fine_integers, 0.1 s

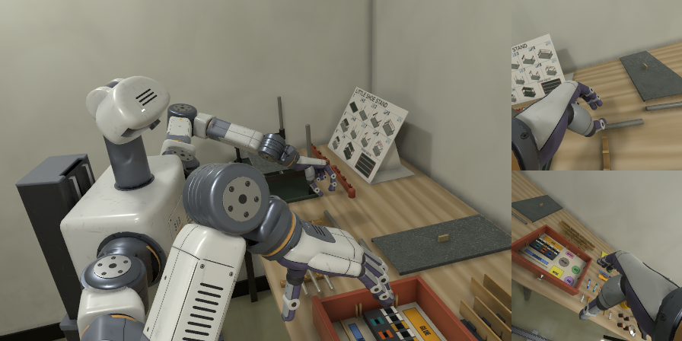R 411 -325 1184, 5 3 -100, 95 29 6, 96, tips 15 -12 123, 21 106 124, 4 106 125, -13 107 122, -28 104 102. L 467 442 927, 32 -26 -91, -87 -47 -17, 25, tips 15 -27 124, 23 -67 125, 6 -67 125, -10 -40 66, -21 -39 59. Base. Camera 379 -746 1572, -10 90 -42, 99 5 -11
41078,-32483,118382,18522,25046,899,9600,1496,-1205,12306,2111,10565,12424,396,10633,12532,-1254,10668,12163,-2815,10436,10223,46668,44157,92730,25663,-15905,6437,2527,1480,-2674,12426,2330,-6702,12522,633,-6701,12532,-995,-4027,6575,-2134,-3921,5928,0,0,0

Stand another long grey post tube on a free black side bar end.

41085,-32466,118383,18524,25052,910,9600,1492,-1200,12307,2113,10562,12425,393,10631,12533,-1256,10666,12164,-2816,10434,10224,48531,41410,89039,25539,-17566,3250,2517,1491,-2663,12428,2329,-6721,12526,629,-6664,12554,-1003,-4016,6521,-2111,-3926,5971,3,-6,0
